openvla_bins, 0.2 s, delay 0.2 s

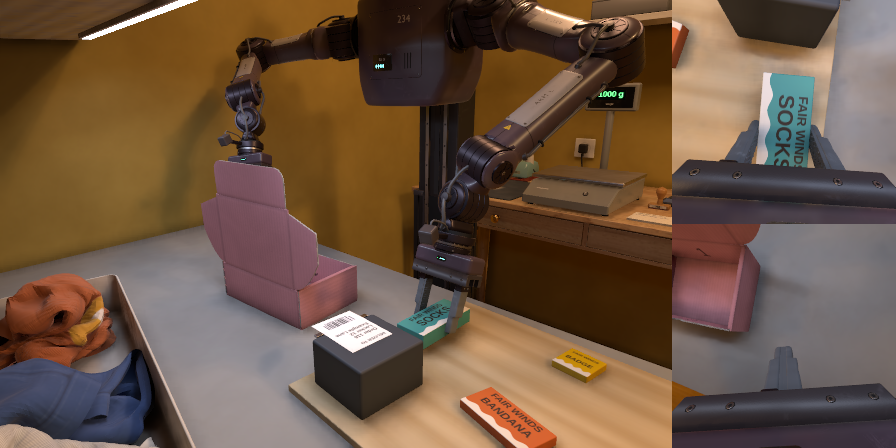R -222 -56 1188, 0 100 -7, -87 3 48, 0. L 171 164 802, -22 97 6, -66 -19 73, 56. Base. Camera 442, -4 -96 -29

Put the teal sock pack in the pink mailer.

128 128 128 128 128 128 0 107 105 133 128 124 127 125 128 128 128
